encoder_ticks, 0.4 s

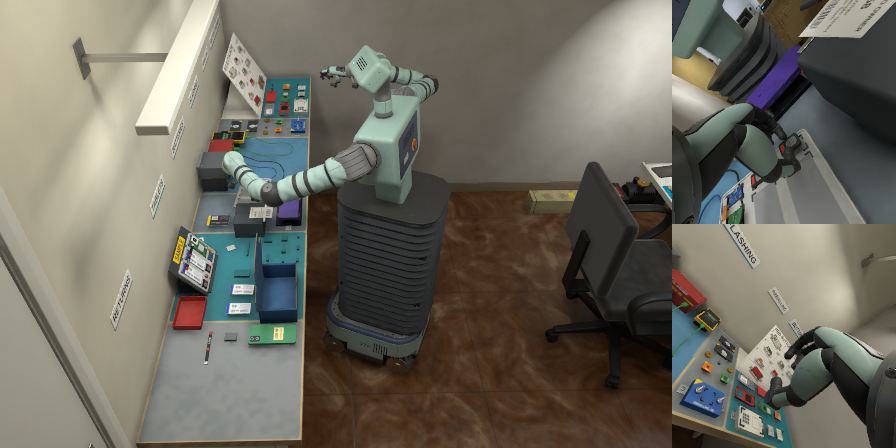R joints -19 73 39 135 66 -54 44, 430 -401 270, 56 -5 -83, 82 16 55, 19, tips 14 17 91, 14 61 92, 6 37 62. L joints 62 34 -49 64 145 -140 -65, 476 178 15, 0 3 -100, 93 36 1, 7, tips 14 -25 90, 15 -51 92, 6 -37 53. Torso joints 245. Base. Camera -464 1690 1450, 28 -69 -66, -93 -38 0
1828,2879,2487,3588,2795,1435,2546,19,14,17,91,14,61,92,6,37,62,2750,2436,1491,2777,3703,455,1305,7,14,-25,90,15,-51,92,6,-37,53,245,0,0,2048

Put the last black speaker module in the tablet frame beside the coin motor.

1828,2879,2487,3589,2795,1435,2546,20,14,17,91,14,61,92,6,37,62,2765,2418,1464,2735,3713,437,1308,0,14,-29,88,15,-47,89,6,-37,53,245,0,0,2048
